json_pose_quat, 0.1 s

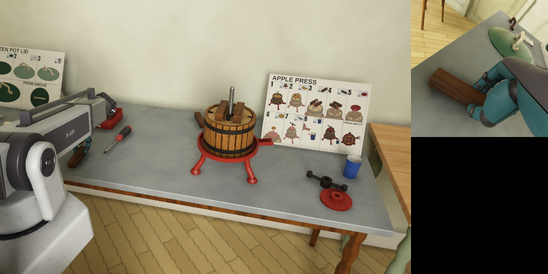R 539 300 27, -14 -3 -99, -23 97 0, 22, tips 15 28 122, 24 65 123, 6 65 123, -8 31 75, -17 31 67. Base. Camera -268 -532 771, 79 29 -53, 37 -93 3
{"arm": {"position": [0.539, 0.300, 0.027], "rotation": [0.069, 0.115, -0.991, 0.007], "gripper": 0.022, "thumb": [0.015, 0.028, 0.122], "index": [0.024, 0.065, 0.123], "middle": [0.006, 0.065, 0.123], "ring": [-0.008, 0.031, 0.075], "little": [-0.017, 0.031, 0.067]}, "base": [0.000, 0.000, 0.000]}

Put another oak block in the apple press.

{"arm": {"position": [0.539, 0.298, 0.044], "rotation": [0.069, 0.110, -0.991, 0.007], "gripper": 0.007, "thumb": [0.019, 0.058, 0.109], "index": [0.021, 0.047, 0.118], "middle": [0.005, 0.050, 0.116], "ring": [-0.008, 0.030, 0.071], "little": [-0.016, 0.031, 0.062]}}
